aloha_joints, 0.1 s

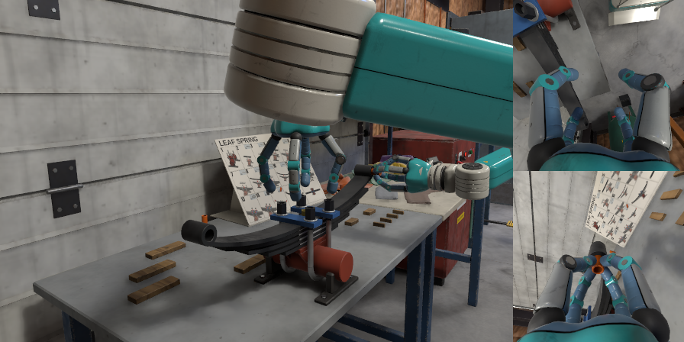R joints 64 42 -81 113 -26 -71 -52, 565 -82 193, 97 26 0, -12 44 -89, 12, tips 0 -13 122, 12 0 123, 0 12 123, -13 0 123. L joints 70 89 -49 118 -73 99 -93, 375 367 256, -1 -1 -100, -78 -63 1, 77, tips 0 45 123, 45 0 123, 0 -45 123, -45 0 123. Torso joints 427. Base. Camera -55 760 381, 80 -58 -17, -59 -81 -3
[1.225, 1.551, -0.853, 2.059, -1.282, 1.723, -1.622, 0.61, 0.000, 0.045, 0.123, 0.045, 0.000, 0.123, 0.000, -0.045, 0.123, -0.045, 0.000, 0.123, 1.116, 0.727, -1.414, 1.973, -0.461, -1.240, -0.908, 0.09, 0.000, -0.013, 0.122, 0.012, 0.000, 0.123, 0.000, 0.012, 0.123, -0.013, 0.000, 0.123, 0.427, 0.000, 0.000, 0.000]

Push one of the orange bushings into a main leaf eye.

[1.224, 1.552, -0.853, 2.058, -1.282, 1.722, -1.623, 0.61, 0.000, 0.045, 0.123, 0.045, 0.000, 0.123, 0.000, -0.045, 0.123, -0.045, 0.000, 0.123, 1.122, 0.717, -1.412, 1.951, -0.457, -1.227, -0.905, 0.00, 0.000, -0.005, 0.118, 0.000, 0.000, 0.117, -0.001, -0.001, 0.117, -0.001, -0.001, 0.116, 0.427, 0.000, 0.000, 0.000]
